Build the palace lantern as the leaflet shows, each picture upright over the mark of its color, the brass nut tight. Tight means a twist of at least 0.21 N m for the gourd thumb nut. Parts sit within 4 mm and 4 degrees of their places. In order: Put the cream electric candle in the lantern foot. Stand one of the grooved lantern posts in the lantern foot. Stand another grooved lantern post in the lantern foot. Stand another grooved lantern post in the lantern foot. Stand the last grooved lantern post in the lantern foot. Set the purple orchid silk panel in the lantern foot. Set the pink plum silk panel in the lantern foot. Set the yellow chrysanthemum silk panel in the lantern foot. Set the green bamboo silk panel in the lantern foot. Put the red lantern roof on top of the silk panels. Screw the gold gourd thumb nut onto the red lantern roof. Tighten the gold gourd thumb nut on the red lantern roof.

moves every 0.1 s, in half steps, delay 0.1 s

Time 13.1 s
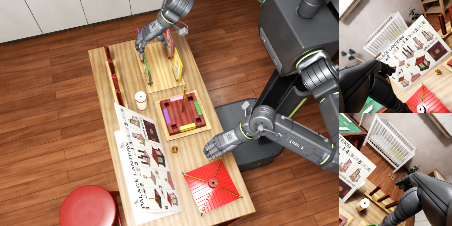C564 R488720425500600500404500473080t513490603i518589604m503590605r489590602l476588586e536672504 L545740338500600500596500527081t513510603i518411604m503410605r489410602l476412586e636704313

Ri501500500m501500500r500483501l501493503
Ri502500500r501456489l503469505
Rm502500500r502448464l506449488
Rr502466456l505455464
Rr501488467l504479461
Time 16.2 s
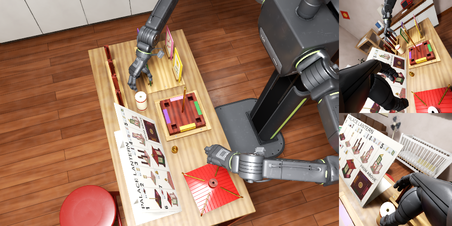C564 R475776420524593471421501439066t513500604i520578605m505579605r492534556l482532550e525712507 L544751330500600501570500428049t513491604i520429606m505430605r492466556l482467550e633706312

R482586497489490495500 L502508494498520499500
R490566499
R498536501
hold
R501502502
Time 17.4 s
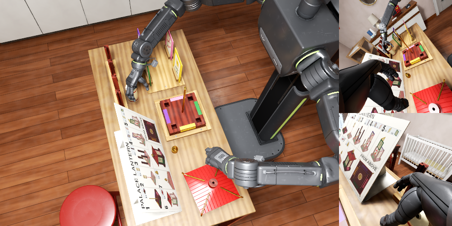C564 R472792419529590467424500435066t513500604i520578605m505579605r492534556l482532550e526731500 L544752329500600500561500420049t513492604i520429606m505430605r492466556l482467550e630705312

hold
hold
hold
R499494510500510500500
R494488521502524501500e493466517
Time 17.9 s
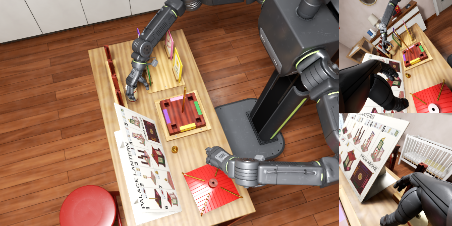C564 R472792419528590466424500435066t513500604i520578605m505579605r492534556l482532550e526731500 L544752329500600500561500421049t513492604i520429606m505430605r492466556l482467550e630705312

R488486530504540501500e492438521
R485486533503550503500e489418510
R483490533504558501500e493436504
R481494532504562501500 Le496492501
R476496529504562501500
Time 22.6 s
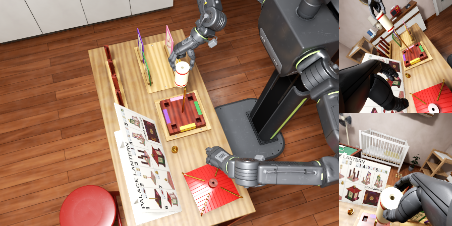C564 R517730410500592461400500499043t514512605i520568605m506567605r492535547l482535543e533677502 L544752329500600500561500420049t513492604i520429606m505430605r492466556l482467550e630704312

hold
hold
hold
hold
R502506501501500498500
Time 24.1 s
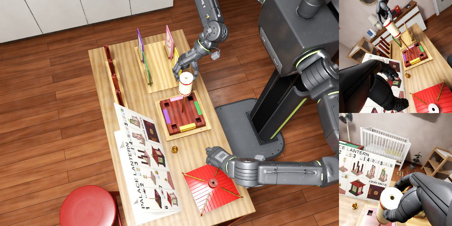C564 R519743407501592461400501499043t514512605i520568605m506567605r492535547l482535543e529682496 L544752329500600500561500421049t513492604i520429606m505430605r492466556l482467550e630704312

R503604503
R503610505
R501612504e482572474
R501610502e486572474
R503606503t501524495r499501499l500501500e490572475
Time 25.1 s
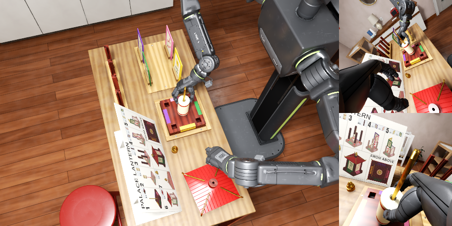C564 R519788407502592461400501499043t513512605i520568605m506567605r491536547l482536543e523710487 L544752329500600500561500421049t513492604i520429606m505430605r492466556l482467550e630704312

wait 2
R501500502
hold
Rt501518497i499491500m500492499
Rt500506500i500497500m500497500
R501498502t500499500i500501500m500501500
Rt500499500
R501496502t500498500i500502500m500501500
R501494502t500498500i500502500m500502500
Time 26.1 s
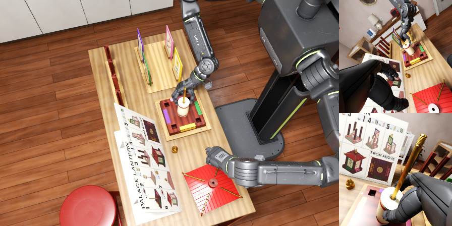C564 R519791407501592461400501499047t513510605i521570605m506569605r491536547l481536543e523712486 L544752329500600500561500421049t513492604i520429606m505430605r492466556l482467550e630704312

R501490502t500493500i500505500m500506500r500499501l500499501
R501476504t500493500i500506500m500508500l501498504
R497462512t499504500i499496500m500496500r500498509l501497507
R474456528504498501500t499510500i499491500m500492500
R446456548508496500500t500507500i500493500e504450555
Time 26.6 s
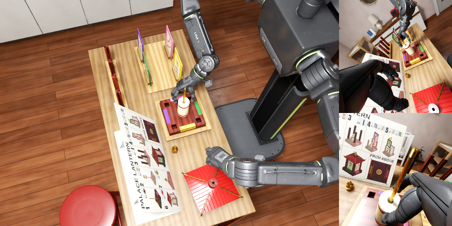C564 R519786408501592461400501499052t513507605i520571605m506572605r491534552l482533548e523709488 L544752329500600500561500421049t513492604i520429606m505430605r492466556l482467550e630704312

R419456557512492501500t500506500i500497500r500500501e508444556
R401456554514490502500t500500499i500498500m500498500e511438551
R389454543516488502500t500503500i500496500m500496500e511454538
R384456531518486501500t501507499i500495499m499495499l500501499e507474520
R380458522522486502500t500501500i500498500m500498500r500500501l500501500e503484503
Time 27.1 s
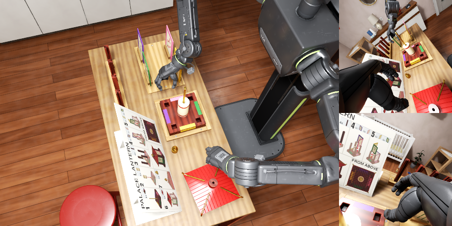C564 R498776419503596471400501492037t513514604i520564605m506564605r491533555l482532550e525698499 L544752329500600500561500421049t513492604i520429606m505430605r492466556l482467550e630704312

R377462517522486504500t500505500i500497500m500497500r500501500e499500489
R376468516521484506500t500498500i500501500m500501500
R375476518521484506500i500501500m500501500
R374480522521486508500
R377486525519488507500t500499500r500500501
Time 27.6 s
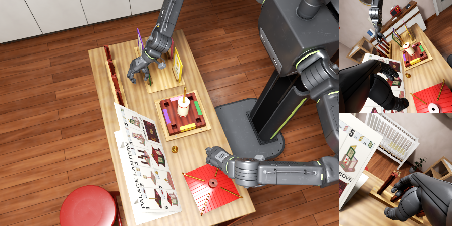C564 R470769423504599488402501480034t513516604i520563605m505563605r491534555l482533550e525697497 L544752329500600500561500421049t513492604i520429606m505430605r492466556l482467550e630704312

R383494533517490507500
R395500538513490506500
R422510535509494505500
R451518528505496503500
R479516517
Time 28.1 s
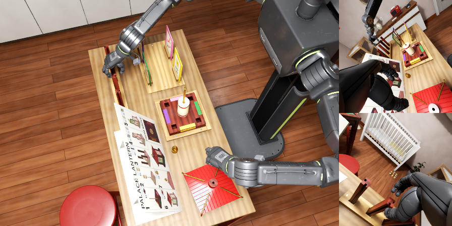C564 R446769430501600499404501473035t513516604i520563605m505563605r491534556l482533550e523706487 L544752329500600500561500421049t513492604i520429606m505430605r492466556l482467550e630704312

hold
R501502502
hold
hold
hold
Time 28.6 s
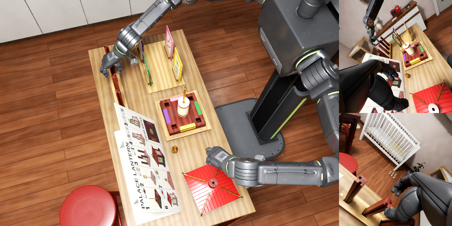C564 R444771431500600500404500472035t513516604i520563605m505563605r491534556l482533550e523709485 L544752329500600500561500421049t513492604i520429606m505430605r492466556l482467550e630704312

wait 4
R503516505
R503532505t500502500i500498500m500498500
R503540503t500505500i500495500m500495500
R503536503
R504522501t500504500i500495500m500495500
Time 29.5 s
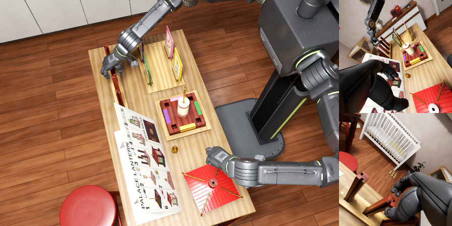C564 R444775432501600500404501472031t513517604i520561605m505561605r491534556l482533550e523712485 L544752329500600500561500421049t513492604i520429606m505430605r492466556l482467550e630704312

Rt500503500i500495500m500495500
Rt500503500i500495500m500495500
Rt500504500i500495500m500495500
Rt500504500i500495500m500495500
Rt500499500i500495500m500495500
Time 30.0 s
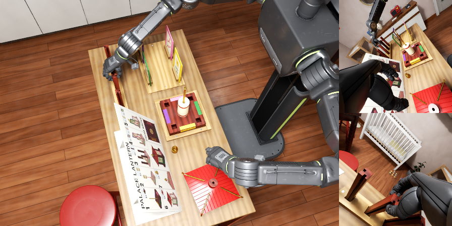C564 R444778431500600500404500472018t513523604i520553605m505553605r491534556l482533550e523714484 L544752329500600500561500421049t513492604i520429606m505430605r492466556l482467550e630704312

Rt500504499i499499499m500499499r500500499
Rt500510497i499498498m500498498r500500497l500500498
R503484503t501512497i499499499l501500498e499486496
R506468502i500496499m500496499
R521452497t501508498r500500498l501500498
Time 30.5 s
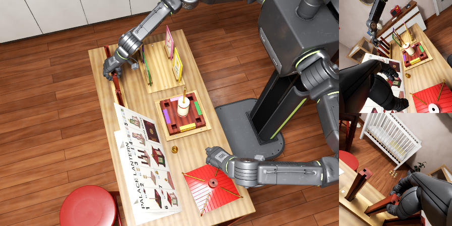C564 R444778431500600500404500472016t513524604i520552605m506553605r491534554l482533548e523713484 L544752329500600500561500421049t513492604i520429606m505430605r492466556l482467550e630704312

R544448489m499495498r500500498
R575454477500496500500i499495499r500500498l500500498
R599462462500490500500
R612468451500474500500r500500498l500500498
R614470444501458498500e508458523
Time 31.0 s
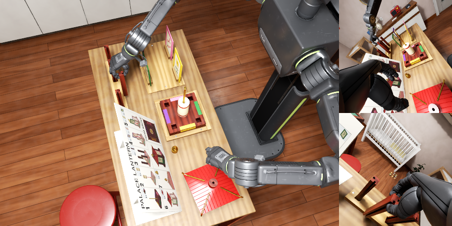C564 R455768427499600500405499470015t513524604i520552605m505552605r492534551l482533546e524701490 L544752329500600500561500421049t513492604i520429606m505430605r492466556l482467550e630704312

R611472441501442498500e506470516
R608474436501434498500r500501498l500501498e504482509
R602476434499428498500e501492502
R599476433499426498500
R596478435499424498500
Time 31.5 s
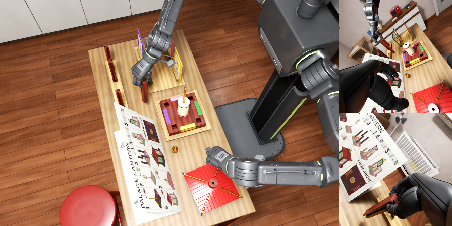C564 R479762413499600501425500434015t513524604i520552605m505552605r492535548l482534543e525694494 L544752329500600500561500421049t513492604i520429606m505430605r492466556l482467550e630704312

R594482434499424498500t500508498r500501499l500501500
R596486437499424498500
R600490438498424499500
R606496444498426499500e493534463
R614504452498428499500e495532464
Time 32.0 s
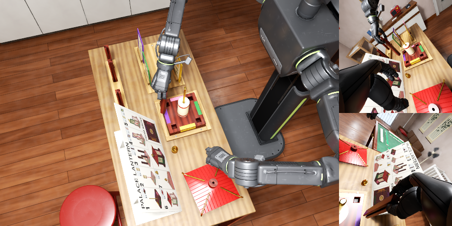C564 R500759398500600501474501403015t513524604i520552605m505552605r492536547l482535543e524698491 L544752329500600500561500421049t513492604i520429606m505430605r492466556l482467550e630704312

R622514471499432498500
R624524492499440498500
R617530513499456498500
R604532528498474499500e499508512
R579534531501488498500e499502510
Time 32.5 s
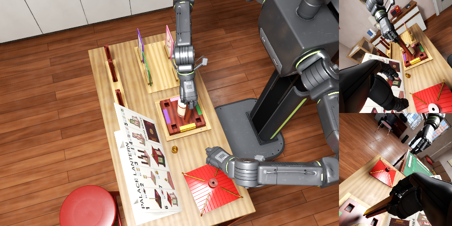C564 R526762392499600500522500402015t513524604i520552605m505552605r492536547l482535543e524704487 L544752329500600500561500421049t513492604i520429606m505430605r492466556l482467550e630704312

R552530524501494498500e499502510
R525520513
R511510507
hold
L501498502
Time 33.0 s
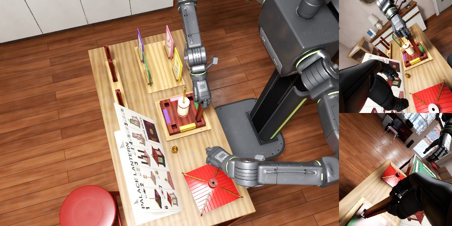C564 R537768396500600500528500404015t513524604i520552605m505552605r492536547l482535543e524704489 L544752329500600500561500421049t513492604i520429606m505430605r492466556l482467550e630704312

hold
R503500503
R501506502499500498500
R502510501499500496500
R502512501
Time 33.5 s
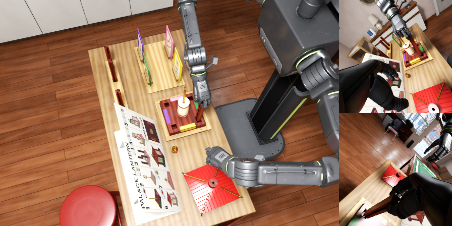C564 R537769396501600500528500404015t513524604i520552605m505552605r492536547l482535543e524705489 L544752329500600500561500421049t513492604i520429606m505430605r492466556l482467550e630704312

R501512502501500498500
R503516503
R503518503
R503524503
R501528502
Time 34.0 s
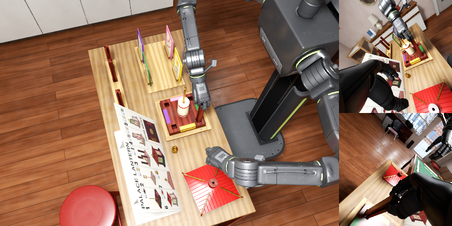C564 R538772396503600501528500404015t513524604i520552605m505552605r492536547l482535543e523707489 L544752329500600500561500421049t513492604i520429606m505430605r492466556l482467550e630704312

R501530502
R501526502
hold
hold
hold
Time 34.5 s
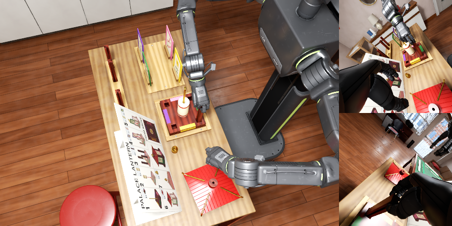C564 R537778396502600500528500404015t513524604i520552605m505552605r492536547l482535543e523711488 L544752329500600500561500421049t513492604i520429606m505430605r492466556l482467550e630704312

Rt500504499i500498499m500498499
Rt501500500i500500501m500499500
R501498502t500499500i500501500m500501500
Rt500499500i500502500m500502500
R501494502t500498500i500502499m500503500
R501490502t500497500i500503500m500503500
R501474502t500496500i500507500m500506500r500500501l500498502e501484498
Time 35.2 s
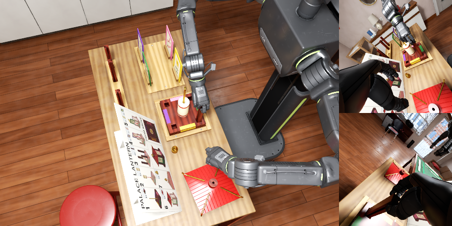C564 R537778396502600500528500404020t513522604i520554605m505554605r492536547l482535543e523711488 L544752329500600500561500421049t513492604i520429606m505430605r492466556l482467550e630704312

R502458509t500499500i500504500m500503500r500498505l500499502e501472511
R494440531500508500500t500496500i500506500m500506500l501498504
R486430560500516500500i500504500r500499503l500500503
R471426585500524500500r500500502l500500502
R460432601500530500500r500500502l500500501e521452607
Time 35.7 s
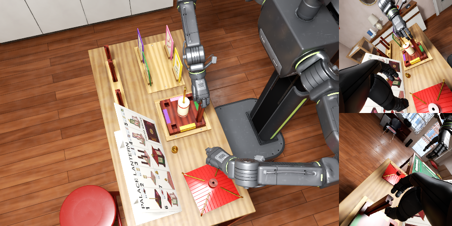C564 R536768400502600500524500403032t513517604i520562605m505562605r492534552l482533547e524704494 L544752329500600500561500420049t513492604i520429606m505430605r492466556l482467550e630705312

R441446604500538500500l500500501
R425464602502542501500r500500502l500500501
R410484590502544501500l500500501
R402498579502546501500l501499502
R398508570502546501500r500500501e519506546
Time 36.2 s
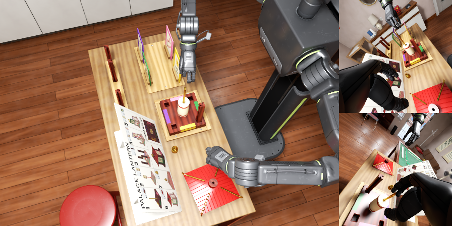C564 R522757422502600499495499400034t513516604i520563605m505563605r492534555l482533548e530697518 L544752329500600500561500421049t513492604i520429606m505430605r492466556l482467550e630704312

R398514564502548501500e514504533
R399516560501548502500e509502519
R400518558501548502500e507504514
R400516556501546502500e502506507
R401516554499548502500e499506502
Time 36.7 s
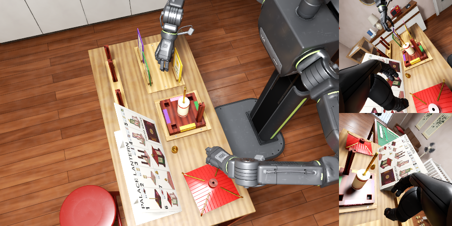C564 R499760436502600499460500408034t513516604i520563605m505563605r492534556l482533550e533698526 L544752329500600500561500421049t513492604i520429606m505430605r492466556l482467550e630704312

R399518554501548502500
R399518554501548502500
R396516555501548502500
R394514556501548502500
R389514557501546502500
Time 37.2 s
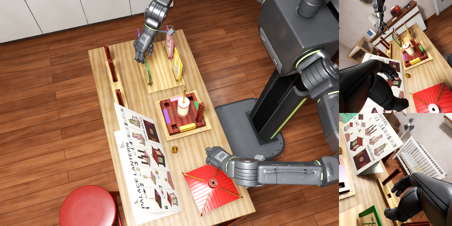C564 R476764447501600499430500429034t513516604i520563605m505563605r492534556l482533550e532700525 L544752329500600500561500421049t513492604i520429606m505430605r492466556l482467550e630704312

R386514561501546502500e480514459
R383514564501544502500e478520453
R382512564501542502500e476524442
R386510563501538502500
R393510558501532504500
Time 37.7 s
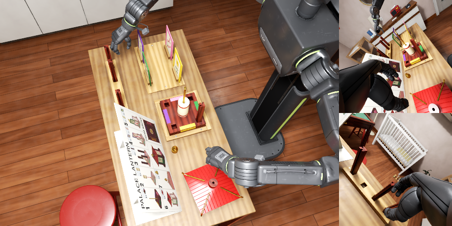C564 R451767461502600500410501457034t513516604i520563605m505563605r492534556l482533550e528704517 L544752329500600500561500421049t513492604i520429606m505430605r492466556l482467550e630704312

R419516547501522504500
R448518532501514502500
R474514518
hold
hold
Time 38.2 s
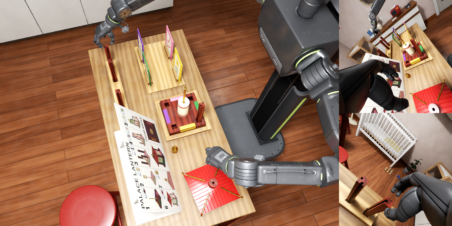C564 R434770470501600500404501472034t513516604i520563605m505563605r492534556l482533550e524712504 L544752329500600500561500421049t513492604i520429606m505430605r492466556l482467550e630704312

hold
hold
R502516501
R502532501t500502500i500497500m500498500
R503542503t500504500i500495500m500496500
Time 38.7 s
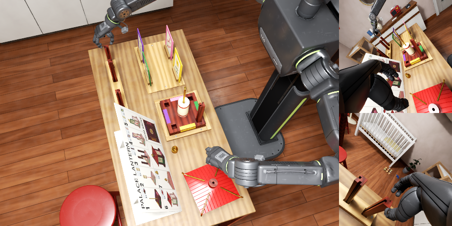C564 R433771470501600500404500472034t513516604i520563605m505563605r492534556l482533550e524713503 L544752329500600500561500421049t513492604i520429606m505430605r492466556l482467550e630704312

R505538503t500504500i500495500m500496500
R503522503t500504500i500495500m500496500
R504508501499500502500t500503500i500495500m500496500
R504500501t500503500i500494500m500496500
Rt500503500i500494500m500496500
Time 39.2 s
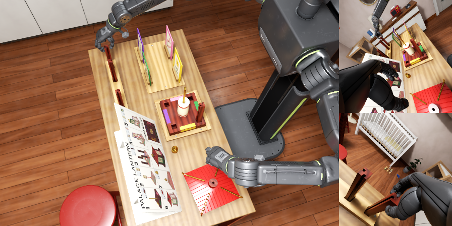C564 R433778470500600500404500472023t513521604i520556605m505557605r492534556l482533550e524718501 L544752329500600500561500421049t513492604i520429606m505430605r492466556l482467550e630704312

Rt500504500i500494500m500496500
Rt500499500i500499499m500496500
Rm500495500
R504496501t500501500i499498499m500499500
R504482501t500508498i499495499m500500499r500500499
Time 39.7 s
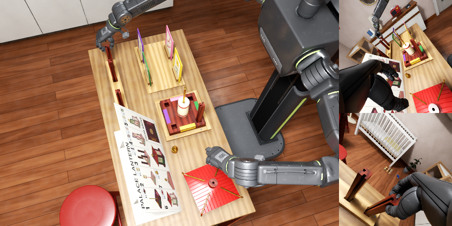C564 R433778470500600500404500472018t513520605i520551605m505551605r492534556l482533550e524718502 L544752329500600500561500421049t513492604i520429606m505430605r492466556l482467550e630704312

R506462502t501513497i499493499m500498498r500500497l500500498
R516434502i499494499
R532412502t501510498l501500498e507432545
R552396497r500500498l501500498
R569390491r500500498
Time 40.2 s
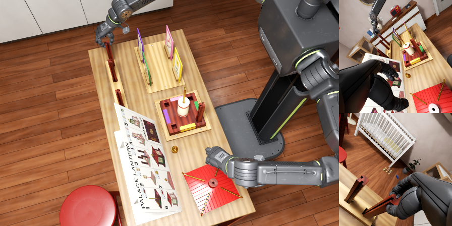C564 R435768470499600500404499472016t512523604i520550606m505552605r492534553l482533548e525710507 L544752329500600500561500420049t513492604i520429606m505430605r492466556l482467550e630704312

R579390482
R586396473r500500498l500500498
R593406463
R597416454e528440526
R606432445i499493498r500501498l500501498e525444515
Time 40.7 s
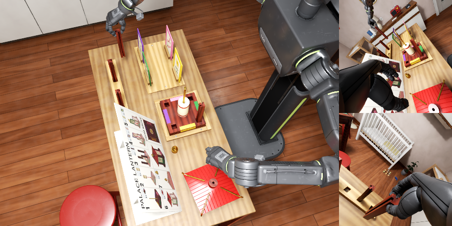C564 R452745465499600500404499472016t512523604i520550606m505552605r492533550l483533545e532693521 L544752329500600500561500420049t513492604i520429606m505430605r492466556l482467550e630704312

R611450441
R615472435
R616490432
R616510432t502509498r499501499l500501499
R615526434e497478472
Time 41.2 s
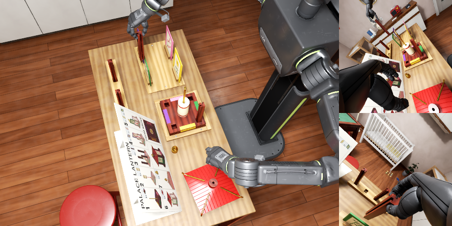C564 R476735451499600500404499472016t512522604i520550606m505552605r492534548l482534543e537683524 L544752329500600500561500420049t513492604i520429606m505430605r492466556l482467550e630704312

R615540435
R614550439
R611560443
R607566448
R606572452501500498500e473510431
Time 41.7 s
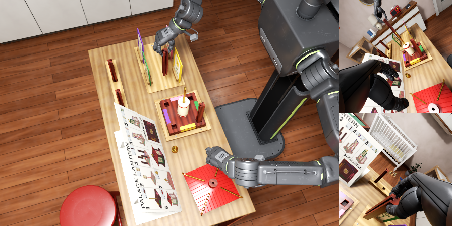C564 R501744436499600500404499472016t513522604i520550606m505552605r491535547l482535543e535680516 L544752329500600500561500420049t513492604i520429606m505430605r492466556l482467550e630704312

R603574455e473514422
R600574460e475518417
R592572467e483508410
R570564477e488508422
R547552488e490514444
